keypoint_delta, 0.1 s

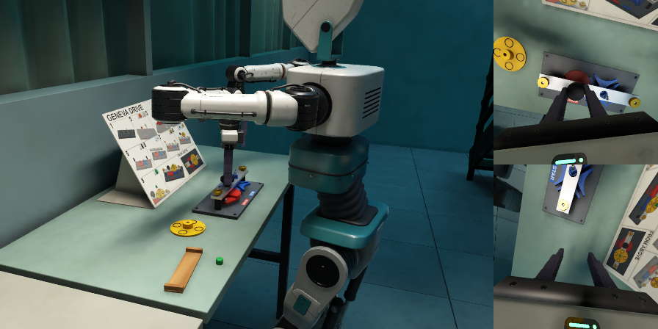R -36 413 1519, -1 100 0, -99 -1 12, 60. L -47 458 1244, -1 100 0, -8 0 100, 41. Base. Camera 541, 1 31 95, 100 -3 0

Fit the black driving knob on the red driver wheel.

R499501500500499501500500501 L499509500502501489500500508 B500500500
